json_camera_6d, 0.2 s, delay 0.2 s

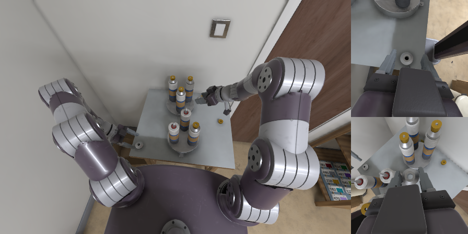R 135 -99 754, -53 0 85, 66 -63 41, 47. L -234 136 816, 70 45 55, -12 84 -53, 68. Base. Camera 837, 0 -54 -84
{"right": {"position": [0.135, -0.099, 0.754], "rotation": [-0.536, -0.776, -0.332, 0.660, -0.630, 0.408], "gripper": 0.047}, "left": {"position": [-0.234, 0.136, 0.816], "rotation": [0.706, -0.305, -0.639, -0.120, 0.838, -0.533], "gripper": 0.068}, "base": [0.000, 0.000, 0.000]}

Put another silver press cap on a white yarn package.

{"right": {"position": [0.071, -0.078, 0.712], "rotation": [-0.534, -0.776, -0.335, 0.656, -0.630, 0.416], "gripper": 0.038}, "left": {"position": [-0.235, 0.136, 0.816], "rotation": [0.706, -0.305, -0.639, -0.120, 0.838, -0.532], "gripper": 0.068}, "base": [0.000, 0.000, 0.000]}
